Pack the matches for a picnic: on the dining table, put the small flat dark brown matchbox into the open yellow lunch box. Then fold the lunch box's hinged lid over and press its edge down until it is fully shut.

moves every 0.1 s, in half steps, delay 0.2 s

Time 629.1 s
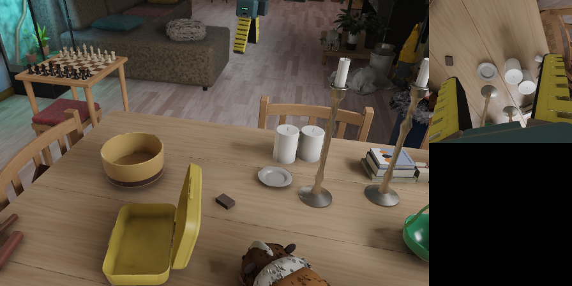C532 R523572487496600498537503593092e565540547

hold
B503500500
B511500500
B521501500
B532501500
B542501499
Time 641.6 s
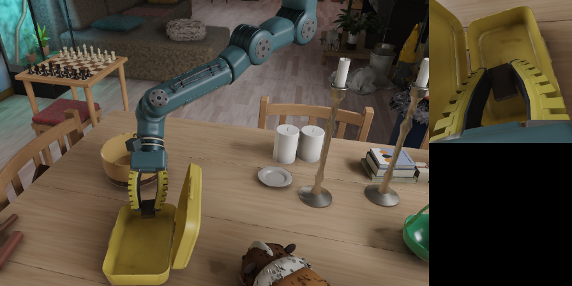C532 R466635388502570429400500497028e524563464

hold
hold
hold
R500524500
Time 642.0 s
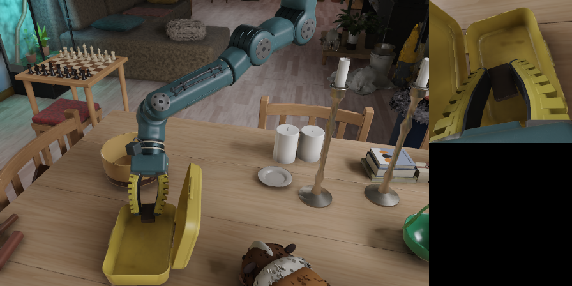C532 R466636387502570429400500498028e524563463

R500548500497498500500
R500560500
R499556499
R499544499
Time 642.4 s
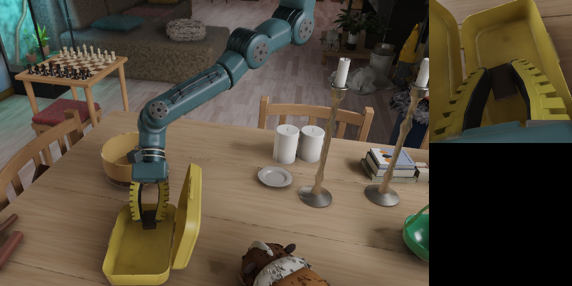C532 R466642387503569428400500497028e523564462

R500530500501500501514
hold
R500504500500500500500
hold
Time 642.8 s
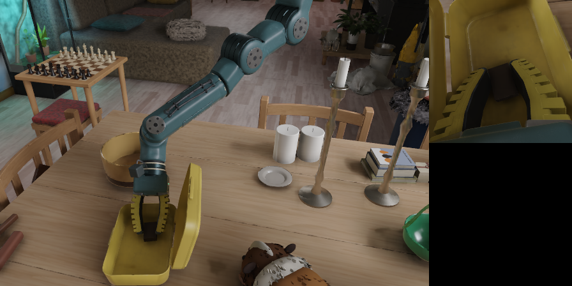C532 R466651387502569428400500497031e519567460

hold
hold
R501502501
hold
hold
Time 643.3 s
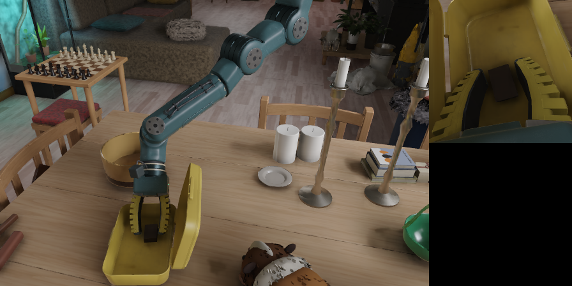C532 R466651387502569428400500497042e519567460

R500472500e524518518
R500442503500500500460
R506416503499502501460
R507400501497502500460
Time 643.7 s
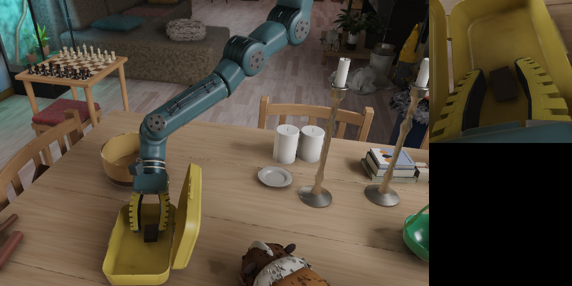C532 R466647387502569428400500497042e521569461

R514390500494504500500
R518390499493506499500
R530392496493506499500
R540396497492506500500
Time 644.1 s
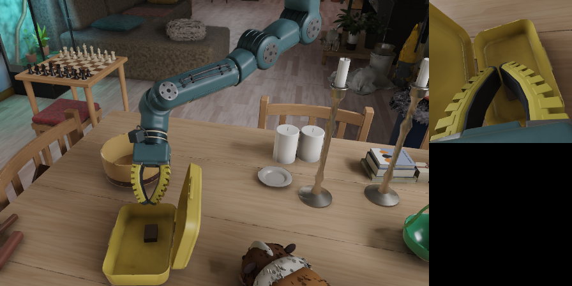C532 R468626388500567426400499500000e530567467

R564414499490506499500
R586438501490506499500
R602464500492506500500
R609486501493506499500
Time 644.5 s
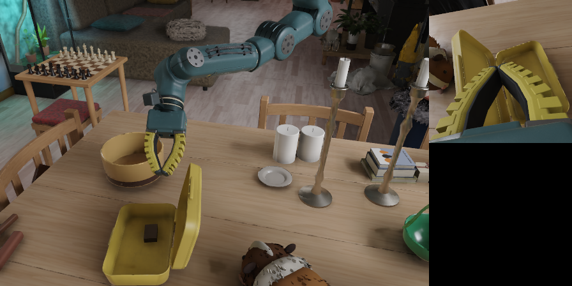C532 R478606387496563422400500505000e541563475

R609502501493504499500
R602512503494504500500
R582532503494502500500
R557554503496502499500
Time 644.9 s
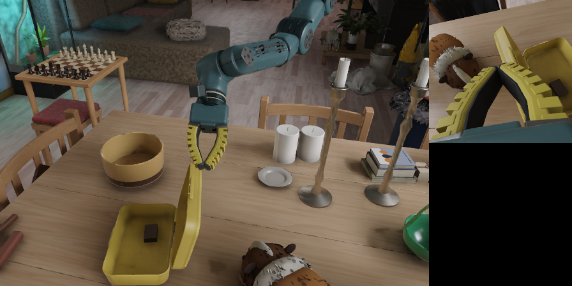C532 R501603388492559420400500509000e555563488

R527566501
R506566500
R486550497
R473530499
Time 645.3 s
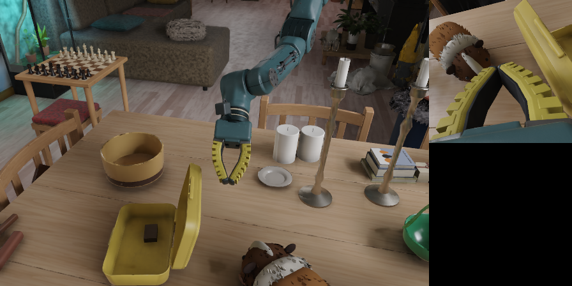C532 R511615388491558419401500511000e560565495

R459502499
R449482497
R442472493
R441474492501498501500
